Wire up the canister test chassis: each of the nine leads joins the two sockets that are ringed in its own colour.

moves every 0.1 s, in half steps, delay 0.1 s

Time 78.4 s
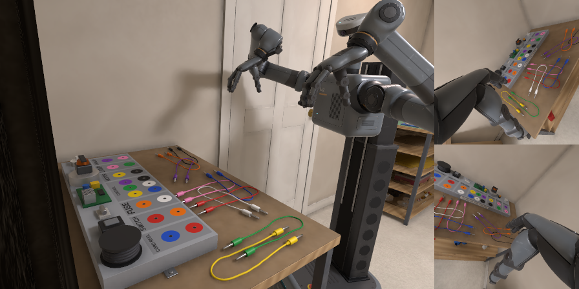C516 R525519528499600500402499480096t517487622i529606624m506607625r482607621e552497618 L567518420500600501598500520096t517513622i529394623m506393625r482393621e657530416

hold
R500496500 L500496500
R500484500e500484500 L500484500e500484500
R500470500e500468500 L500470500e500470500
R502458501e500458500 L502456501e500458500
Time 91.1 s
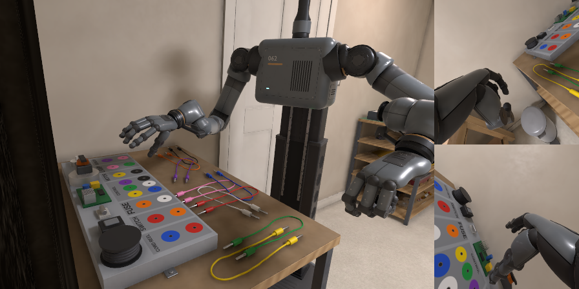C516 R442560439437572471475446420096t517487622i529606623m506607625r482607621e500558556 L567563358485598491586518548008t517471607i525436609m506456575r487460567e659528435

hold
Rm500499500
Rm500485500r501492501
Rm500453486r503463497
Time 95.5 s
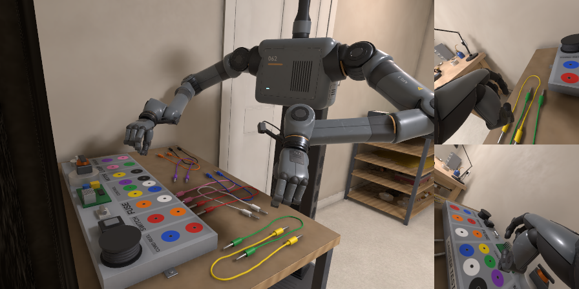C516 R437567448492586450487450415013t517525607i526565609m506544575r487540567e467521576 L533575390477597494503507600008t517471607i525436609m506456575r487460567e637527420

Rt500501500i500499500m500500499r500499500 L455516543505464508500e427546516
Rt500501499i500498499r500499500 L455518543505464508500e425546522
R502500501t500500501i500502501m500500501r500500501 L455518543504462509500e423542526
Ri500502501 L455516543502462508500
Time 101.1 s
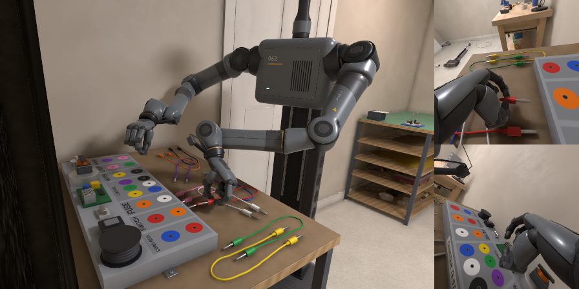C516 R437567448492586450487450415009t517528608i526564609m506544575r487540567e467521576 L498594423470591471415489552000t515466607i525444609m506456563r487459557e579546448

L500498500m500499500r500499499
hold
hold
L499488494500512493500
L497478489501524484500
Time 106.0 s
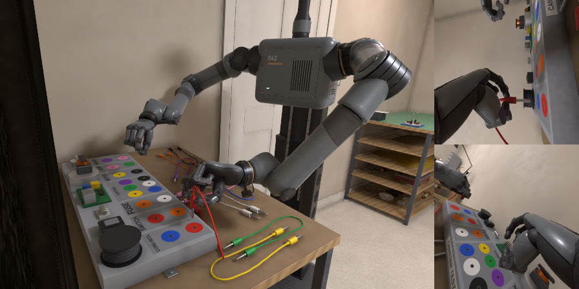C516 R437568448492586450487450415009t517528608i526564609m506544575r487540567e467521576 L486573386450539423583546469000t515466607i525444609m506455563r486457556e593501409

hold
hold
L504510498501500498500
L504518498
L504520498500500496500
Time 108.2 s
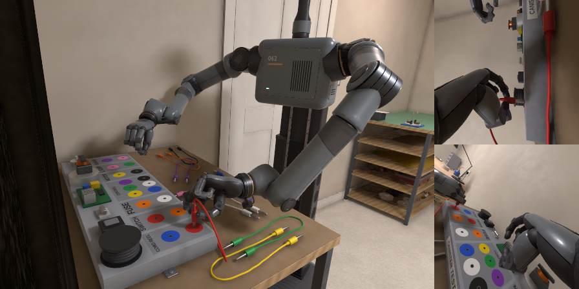C516 R437567448492586450487450415009t517528608i526564609m506544575r487540567e467521576 L487582386451541423585544470000t514466607i525444609m506455563r486457556e590506411

L500512500523498489500t505487493i499512493
L500518500516500493500t505486492i499513492
L500524500t506483492i499516490
L503534502t507482491i499517489
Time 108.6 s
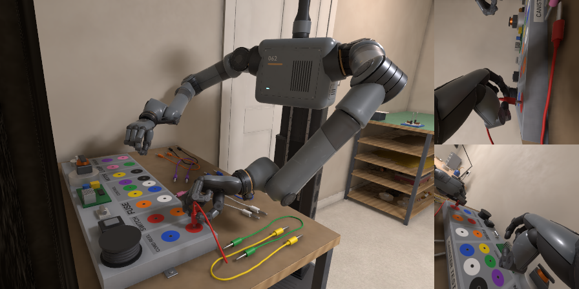C516 R437567448492586450487450415009t517528608i526564609m506544575r487540567e467521576 L487584386455555429588543478000t514466607i525444609m506455563r486457557e592504410

L503542502
L502554501502500497500t508484492e484528514
L502560501
L500544500
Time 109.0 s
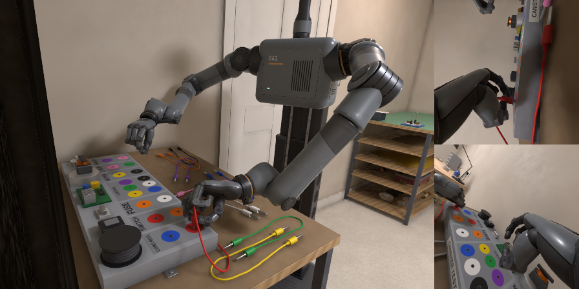C516 R437567448492586450487449415009t517528608i526564609m506544575r487540567e467521576 L487588386455555430587543478000t510463605i525444609m506455563r486457557e590508411

L501538503
L501522503
L501506503
L499502502
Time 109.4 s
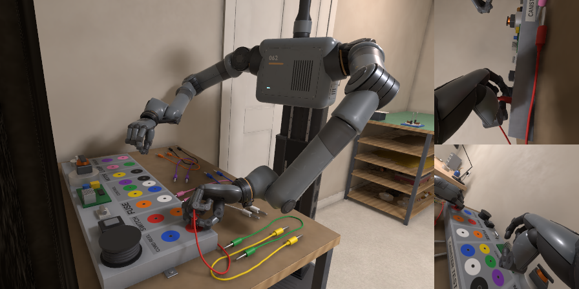C516 R437567448492586450487449415009t517528608i526564609m506544575r487540567e467521576 L487589386455555430587544478000t510462605i525444609m506455563r486457557e590508412

L499502502
hold
hold
Lt509484493i498518488
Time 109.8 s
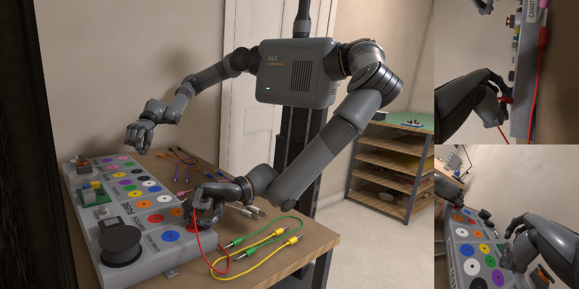C516 R437567448492586450487450415009t517528608i526564609m506544575r487540567e467521576 L487588386455556430588543478000t510463606i525445609m506455563r486457557e591507411

hold
L500504500
L500500500
L500494500
hold
Lt509482491i498518486
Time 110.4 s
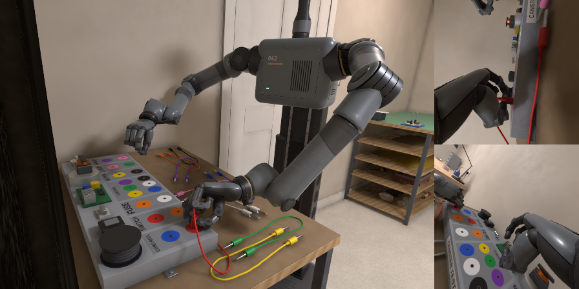C516 R437568448492586450487450415009t517528608i526564609m506544575r487540567e467521576 L487588386455556430588542478000t510464606i525445610m506455563r486457557e591507411

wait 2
L500494500t509484492i499516488m500500501
L502494501t508493497i500506494m500501505r500501504
Lt505504500i500495498m500501510r500500506
L504492505t505507501i501491499m500500508r500502509
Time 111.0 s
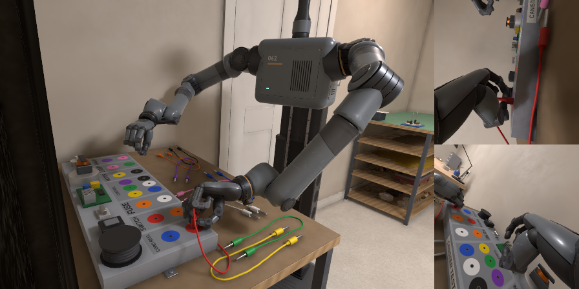C516 R437568448492586450487450415009t517528608i526564609m506544575r487540567e467521576 L487588386455556430588542478000t511464607i525445610m506455565r487458558e591506411

L509482515t506507501i501490500m500500506
L515472526501500498500t504506501m500500503e512470488
L517456534505498496500t501502500i500498500
L518446544511494493500
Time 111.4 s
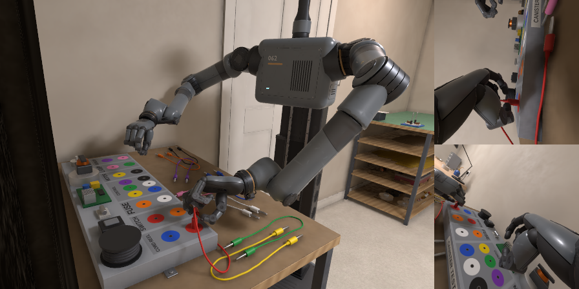C516 R437568448492586450487450415009t517528608i526564609m506544575r487540567e467521576 L489584389456556430588542478009t518472608i526435609m506456574r487460566e593503409

L508438552518490490500t499499500m500500501
L494438562525488487500i500501500e499440494
L481454573528486485500e473448502
L471478581528486485500e454464509
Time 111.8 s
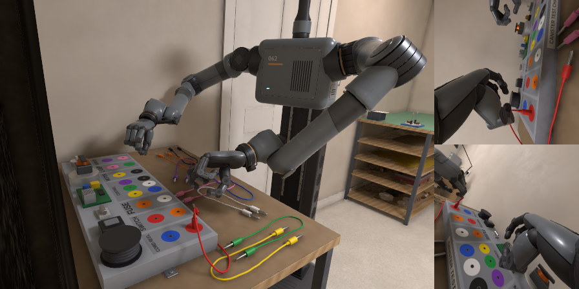C516 R437567448492586450487450415009t517528608i526564609m506544575r487540567e467521576 L491572400465568435592538489009t517472608i526435609m506456575r487460566e596491407

L470512580528486485500
L471538569528486485500
L482564552528486485500
L487574537527488486500e461536518
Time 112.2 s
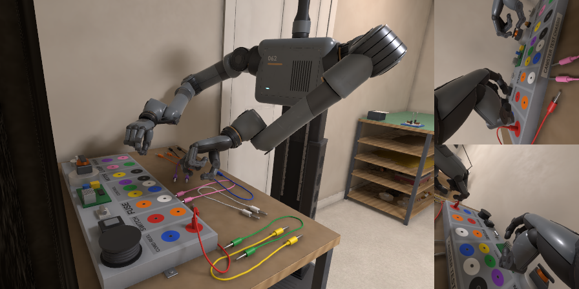C516 R436568448492586450487450415009t517528608i526564609m506544575r487540567e467521576 L486574417480583448596527506009t517472608i526436609m506456575r487460566e586489410

L491570525523490489500e465534518
L496560518519492493500
L497538512509494496500
L502522508
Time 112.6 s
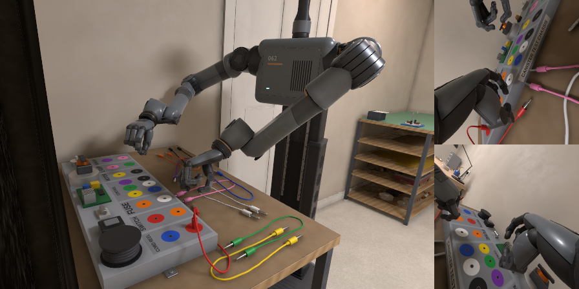C516 R437567448492586450487450415009t517528608i526564609m506544575r487540567e467521576 L484588423491592462597517517009t517472608i526436609m506456575r487460566e579496413

L502506501500500500500
hold
hold
hold
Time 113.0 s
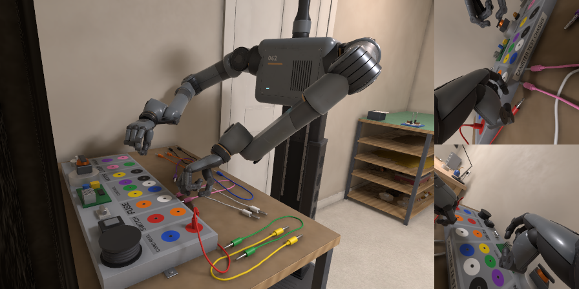C516 R437567448492586450487450415009t517528608i526564609m506544575r487540567e467521576 L484591424492593463597515518009t517472608i526436609m506456575r487460566e579498414

L501520503
L501540503
L502544501e491530511
L501536498
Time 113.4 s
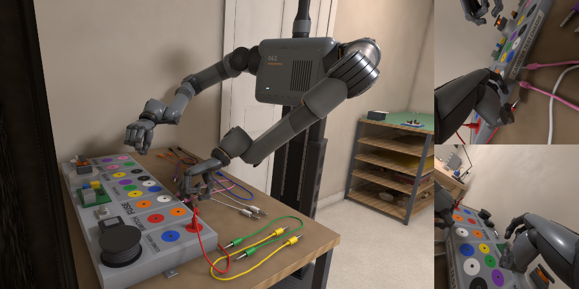C516 R437567448492586450487450415009t517528608i526564609m506544575r487540567e467521576 L484594425492593463597515518009t517472608i526436609m506456575r487460566e578502415

L500528500
L502522501
hold
L500510500
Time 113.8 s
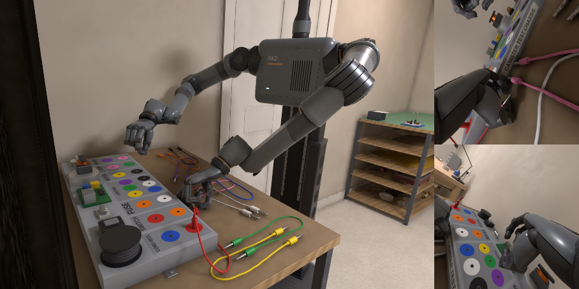C516 R437567448492586450487450415009t517528608i526564609m506544575r487540567e467521576 L484601425492593463597516518008t516471607i526436609m506456575r487460566e578506416

hold
Lt502501502
Lt502500501i500502500
Lt502497501i500505500
hold
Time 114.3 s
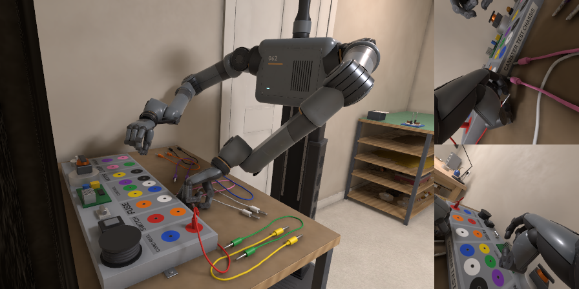C516 R437567448492586450487450415009t517528608i526564609m506544575r487540567e467521576 L484601425492593463597515518007t516471606i525437609m506456575r487460566e577506417

Lt501497501i499505500
Li499505500
Lt501498501
Lt501498501i499504500
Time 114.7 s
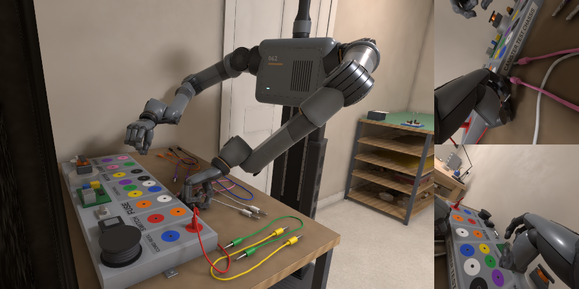C516 R437567448492586450487450415009t517528608i526564609m506544575r487540567e467521576 L484601425492593463597516518002t516468606i525443608m506456575r487460566e578506417

Lt501497501i499504500
Lt501497501i499504501
Lt501501501i500502501
Lt502495498i500504497m500500498r500500499
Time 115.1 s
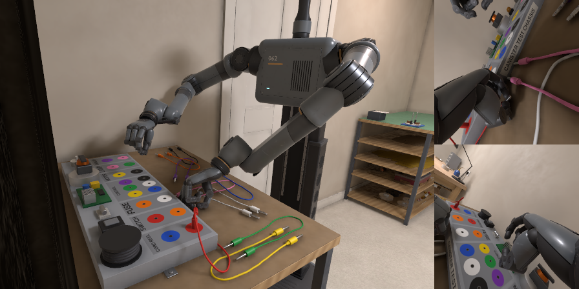C516 R437567448492586450487450415009t517528608i526564609m506544575r487540567e467521576 L484601425492593463597516518000t516466607i524447609m506456575r487460566e577506417

Lt503488494i499510493m500500497r500500497
Lt504483491i499513490
Lt504485493i499512492m500500497r500500497
Lt504485494i499514492m500500497r500500497
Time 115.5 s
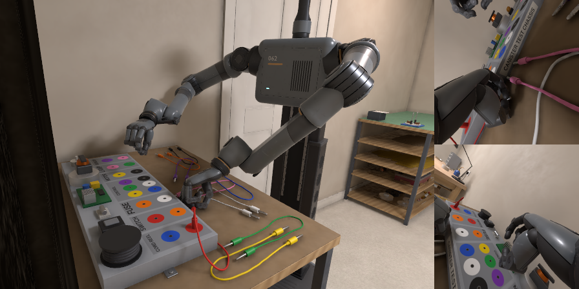C516 R437567448492586450487450415009t517528608i526564609m506544575r487540567e467521576 L484602425492593463597516518000t516463605i524449606m506456572r487460564e577506417

Lt504486494i499513492m500500497
L503504499m500500497r500500497
L503496499i499513491m500500497r500500497
L503484499
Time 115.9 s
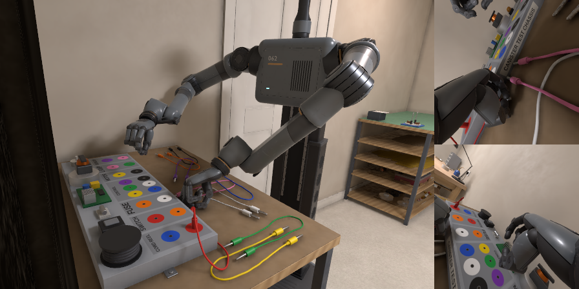C516 R437567448492586450487450415009t517528608i526564609m506544575r487540567e467521576 L484602425492593463597516518000t515462605i524449607m506456568r487460560e578506417

L498468499i499514490m500500497r500499498
L498458499
L500462500e497466493
L500474500m500499498r500499499e499472494
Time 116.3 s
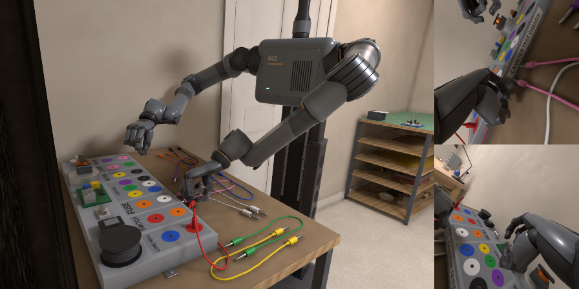C516 R437567448492586450487450415009t517528608i526564609m506544575r487540567e467521576 L484595425492593464597516519000t515462606i524450608m506456565r487459558e579503415

L498486499
hold
L500498500
hold
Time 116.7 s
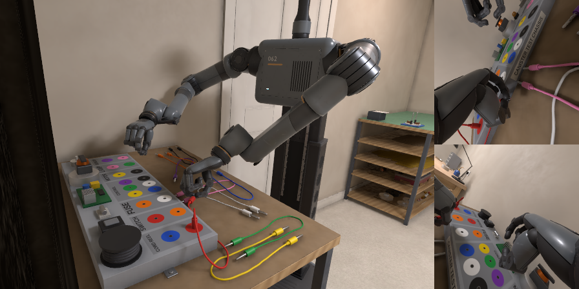C516 R437567448492586450487450415009t517528608i526564609m506544575r487540567e467521576 L484593425492593463597515519000t514462606i524450608m506455564r487458557e578499414

L504500500
L525502497498494499500
L549506493500484500500
L560514495500476500500t507490495i499511492r500499499
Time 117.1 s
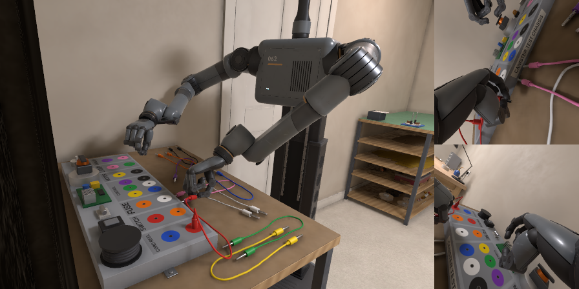C516 R436568448492586450487450415009t517528608i526564609m506544575r487540567e467521576 L488593424494593463596515522000t513461605i524450608m506455564r487458557e579499414

L557520500500474500500t506493497i499508494r500499500e517516496
L541526506500480500500t506495498i499506495m500501502r500500501e505522503
L527528510500488500500t506498499i500503497r500501502e501524506
L517528510500494500500t506501501i500501499m500501503r500501502e499522506
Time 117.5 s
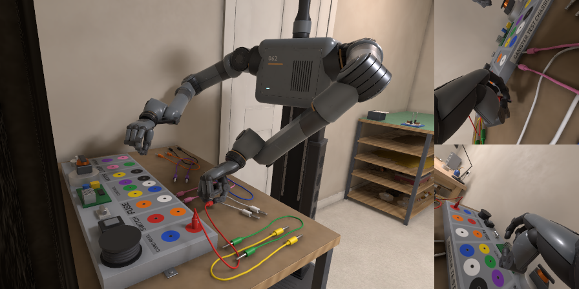C516 R437567448492586450487450415009t517528608i526564609m506544575r487540567e467521576 L498597424499593463592516537000t514461606i524450608m506456565r486457557e584502412

L513522510r500501502
L507512507t503500500m500500502r500501502
Lt501498499i500503497m500500502
Lt500496499i499506497m500500501
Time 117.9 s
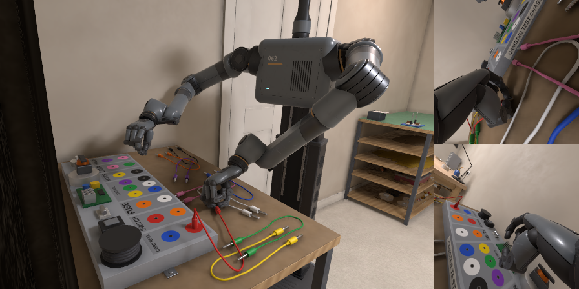C516 R437568448492586450487450415009t517528608i526564609m506544575r487540567e467521576 L501601426500593462591516538000t518464607i524448609m506456567r487459560e584506413

hold
Li500505498m500500499r500500499
Lt501499500i500501499r500500499
Lt501501499i500499499m500500501r500500501
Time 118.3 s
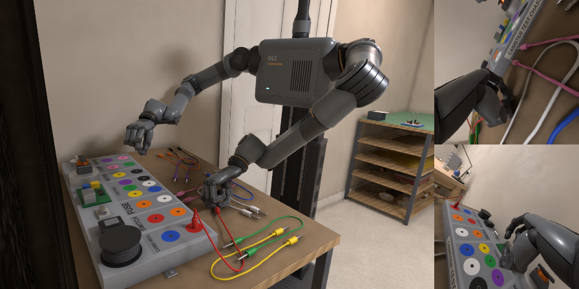C516 R437568448492586450487450415009t517528608i526564609m506544575r487540567e467521576 L500601426500593462591516538000t517464607i524448609m506456568r487459560e584506413

Lt501502499i500498499m500500501r500500501
Lt500503500i500497500
Lt500503500i500497500
Lt500507500i501491500m500500502r500500502
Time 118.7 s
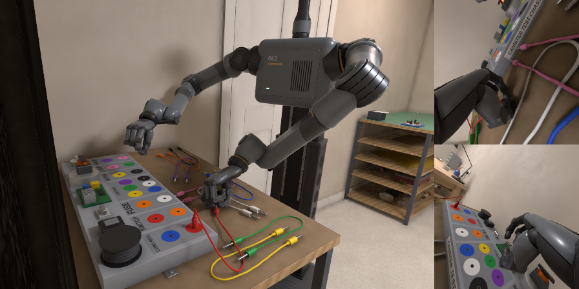C516 R437568448492586450487450415009t517528608i526564609m506544575r487540567e467521576 L501601426500593462591516538000t518466607i525446609m506456568r487459561e584506413

L500500500t500506501i501491500m500500504r500501504
Lt500503501m500500505r500501505
Lm500500504
Lt499500501r500500502
